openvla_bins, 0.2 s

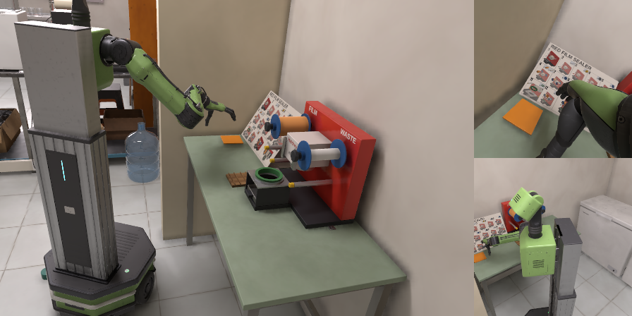R -87 -188 1789, 13 79 60, 95 -28 15, 96, tips 15 -23 117, 21 117 117, 4 117 119, -13 118 115. Base. Camera 775, 8 -89 -44

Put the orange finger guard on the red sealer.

128 128 128 128 128 128 255 128 128 128 128 128 128 128 128 128 128 128 128 146 128 126
